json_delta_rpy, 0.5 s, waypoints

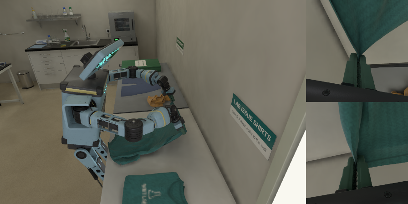R 637 -206 199, 47 -1 -88, -1 100 -1, 4. L 643 239 202, 44 0 -90, -74 57 -36, 3. Base. Camera 363 -1228 1042, 6 86 -50, 100 -9 -3

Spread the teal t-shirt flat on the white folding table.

{"right": {"position": {"x": 32.6, "y": -0.8, "z": -47.4}, "rotation": {"roll": -0.2, "pitch": -4.0, "yaw": -0.1}}, "left": {"position": {"x": 39.7, "y": -3.6, "z": -49.0}, "rotation": {"roll": 0.7, "pitch": -4.9, "yaw": -1.6}, "grip": 0.05}, "base": {"forward": -0.1, "left": 0.1, "turn_left": 0.0}}
